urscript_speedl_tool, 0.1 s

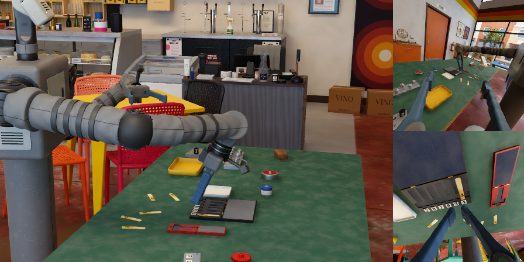R 4 606 1612, -39 92 10, -25 0 -97, 15. L -186 414 2185, 42 7 -91, -90 -5 -42, 124. Camera 659, 0 24 97, 100 0 0

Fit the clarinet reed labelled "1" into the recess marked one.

speedl(in_tool([-0.085, -0.097, 0.031, 0.28, 0.28, 0.62]), a=5) # right
rq_move(255) # right
speedl(in_tool([0.000, 0.000, 0.000, 0.00, 0.00, 0.00]), a=5) # left
rq_move(0) # left
